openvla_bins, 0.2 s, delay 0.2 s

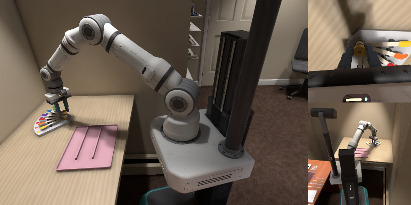R -489 47 1013, 3 86 51, -60 43 -68, 32. Base. Camera 615, -2 -86 -51

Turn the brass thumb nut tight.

128 128 128 128 128 128 0 128 128 128
